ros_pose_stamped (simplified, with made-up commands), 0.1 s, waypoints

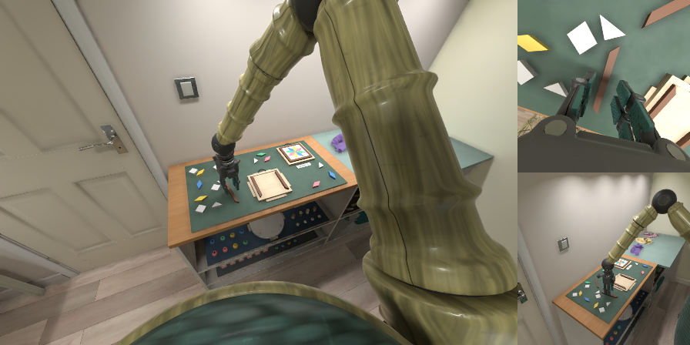R 679 39 61, 0 1 -100, 37 -93 0, 38. Base. Camera 132 -12 642, 73 -10 -68, -14 -99 0
pose: {position: {x: 0.6793, y: 0.0393, z: 0.0612}, orientation: {x: -0.982, y: -0.187, z: -0.003, w: 0.003}}
gripper: {position: 0.0383}
base: {forward: 0.0000, left: 0.0000, turn_left: 0.000}

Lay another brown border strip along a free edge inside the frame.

pose: {position: {x: 0.6795, y: 0.0391, z: 0.0569}, orientation: {x: -0.982, y: -0.187, z: -0.003, w: 0.003}}
gripper: {position: 0.0243}
base: {forward: 0.0003, left: 0.0000, turn_left: 0.000}
